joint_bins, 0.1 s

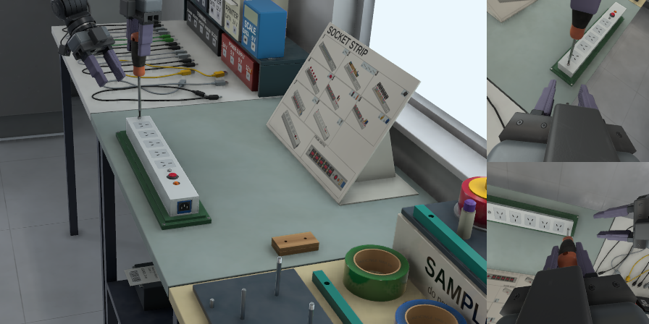R joints 78 -14 -117 84 -64 -5 6, 298 118 230, -6 0 -100, -5 100 1, 32. L joints -3 57 -44 97 -36 6 11, 280 214 132, 12 -70 -71, -99 -17 0, 46. Torso joints 697. Base. Camera -618 -1310 786, 59 67 -44, 77 -64 5

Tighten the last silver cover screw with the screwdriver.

127 126 128 125 125 128 83 0 128 128 128 127 128 128 128 124 129 128 128 128
